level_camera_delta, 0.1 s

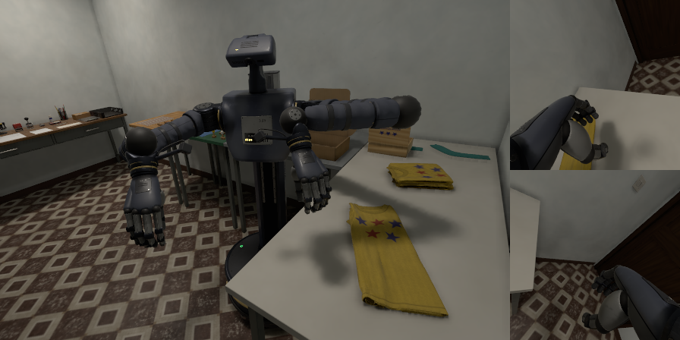R -249 370 483, 1 100 -5, 22 -5 -97, 47, tips 15 16 125, 21 78 126, 4 78 126, -13 78 122, -27 80 109. L 102 370 573, 1 100 -5, -23 5 97, 47, tips 15 -15 125, 21 -78 125, 4 -78 125, -12 -78 122, -27 -80 109. Base. Camera 561, -3 42 91, 100 8 0

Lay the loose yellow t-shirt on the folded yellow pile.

R500500500500500500500t500500500i500501500m500500500l500500500 L500500500500500500501t500500500m500499500l500500500 B500500573
